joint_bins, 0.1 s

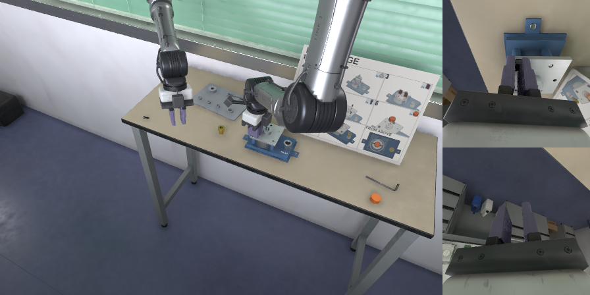R joints -18 31 -50 109 0 -58 0, 163 -128 150, 20 18 -96, -84 54 -8, 20. L joints 19 10 -130 86 9 -67 -140, -21 43 70, 0 0 -100, -100 -8 0, 9. Torso joints 762. Base. Camera 624 460 798, -51 -45 -73, -66 75 0

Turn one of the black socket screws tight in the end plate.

128 128 128 128 128 128 128 55 128 128 128 128 128 128 128 51 128 128 128 128
